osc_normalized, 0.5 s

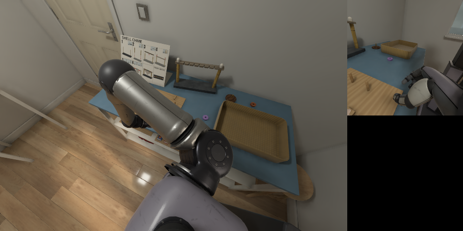R 339 -299 888, 8 -65 -76, -99 -16 3, 16, tips 13 19 104, 13 60 105, 6 36 63, -8 34 55. Base. Head -55 58. Camera 89 -58 1492, 30 -43 -85, -82 -57 0

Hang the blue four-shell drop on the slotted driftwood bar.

[0.014, 0.002, -0.005, 0.000, 0.001, 0.000, 0.60, 0.000, 0.000, 0.000, 0.000, 0.000, 0.000, 0.000, 0.000, 0.000, 0.000, 0.000, 0.000, 0.550, 0.087, -0.006, 0.000, 0.000]
